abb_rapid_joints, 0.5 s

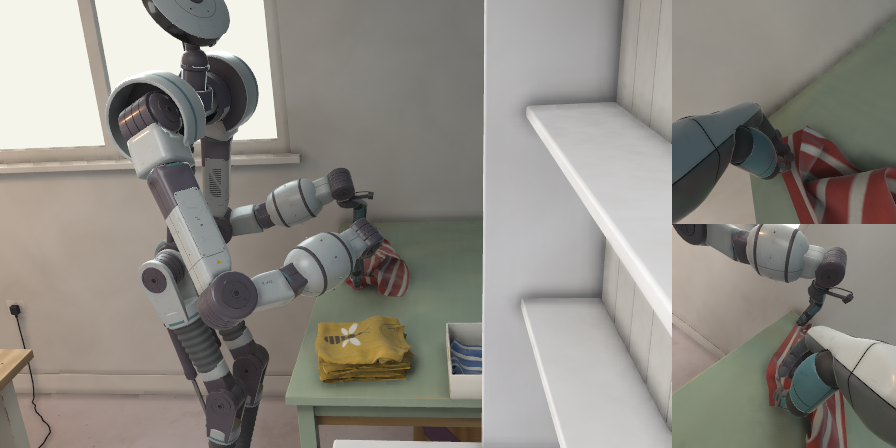R joints 40 26 -60 104 76 -63 -54, 425 125 805, -6 20 -98, -28 94 21, 26, tips 22 39 151, 30 80 153, 6 91 156. L joints -6 7 19 125 -25 -99 68, 347 497 801, 0 2 -100, 0 -100 -2, 0, tips 20 -51 154, 31 -60 154, 5 -58 153. Torso joints 549. Base. Camera 907 -1690 1685, -26 90 -35, 96 26 -7
T_ROB_R: MoveAbsJ [40.2,25.8,-60.0,103.7,75.7,-63.4,-54.4], vmax, fine, tool0;
T_ROB_R: g_MoveTo 26.1;
T_ROB_R: Set_thumb [22.2,38.5,151.4];
T_ROB_R: Set_index [29.8,79.5,153.1];
T_ROB_R: Set_middle [5.8,90.6,155.6];
T_ROB_L: MoveAbsJ [-6.3,7.1,18.9,125.4,-24.9,-98.7,68.2], vmax, fine, tool0;
T_ROB_L: g_MoveTo 0.0;
T_ROB_L: Set_thumb [20.1,-50.7,153.5];
T_ROB_L: Set_index [31.2,-59.8,154.1];
T_ROB_L: Set_middle [5.4,-57.6,153.3];
Set_torso [549.1];
Set_base [0.0,0.0,0.0];

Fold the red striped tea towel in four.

T_ROB_R: MoveAbsJ [40.2,25.9,-59.9,103.7,75.6,-63.4,-54.3], vmax, fine, tool0;
T_ROB_R: g_MoveTo 38.3;
T_ROB_R: Set_thumb [21.3,24.6,153.7];
T_ROB_R: Set_index [29.9,86.5,155.0];
T_ROB_R: Set_middle [5.9,80.4,152.4];
T_ROB_L: MoveAbsJ [-6.4,7.2,18.9,125.0,-25.1,-98.4,68.4], vmax, fine, tool0;
T_ROB_L: Set_thumb [24.7,-82.5,139.2];
T_ROB_L: Set_index [27.9,-40.1,145.0];
T_ROB_L: Set_middle [6.6,-50.7,149.5];
